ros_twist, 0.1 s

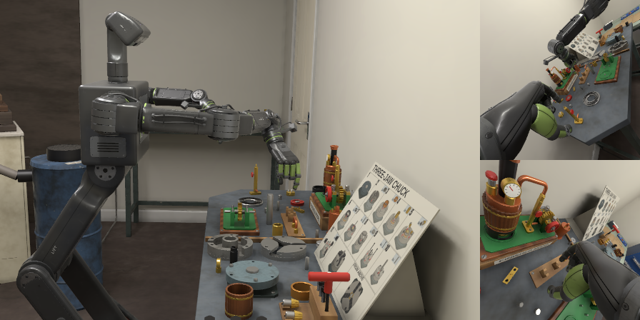R 571 -9 117, 1 0 -100, 54 -84 0, 38, tips 15 11 124, 15 83 125, 6 44 74, -10 40 66, -22 39 59. L 363 331 207, 27 -31 -91, -61 68 -41, 35, tips 15 -13 125, 15 -81 126, 6 -43 74, -10 -40 66, -21 -39 60. Base. Camera 356 -1668 546, 3 98 -21, 100 -3 3

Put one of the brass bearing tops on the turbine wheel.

right_twist: {linear: {x: 0.000, y: 0.000, z: 0.000}, angular: {x: 0.00, y: 0.00, z: 0.00}}
right_gripper: {position: 0.038}
right_thumb: {thumb_x: 0.000, thumb_y: 0.000, thumb_z: 0.000}
right_index: {index_x: 0.000, index_y: 0.000, index_z: 0.000}
right_middle: {middle_x: 0.000, middle_y: 0.000, middle_z: 0.000}
right_ring: {ring_x: 0.000, ring_y: 0.000, ring_z: 0.000}
right_little: {little_x: 0.000, little_y: 0.000, little_z: 0.000}
left_twist: {linear: {x: 0.000, y: 0.000, z: 0.000}, angular: {x: 0.00, y: 0.00, z: 0.00}}
left_gripper: {position: 0.034}
left_thumb: {thumb_x: 0.000, thumb_y: 0.000, thumb_z: 0.000}
left_index: {index_x: 0.000, index_y: 0.000, index_z: 0.000}
left_middle: {middle_x: 0.000, middle_y: 0.000, middle_z: 0.000}
left_ring: {ring_x: 0.000, ring_y: 0.000, ring_z: 0.000}
left_little: {little_x: 0.000, little_y: 0.000, little_z: 0.000}
cmd_vel: {linear: {x: 0.113, y: 0.136}, angular: {z: 0.00}}
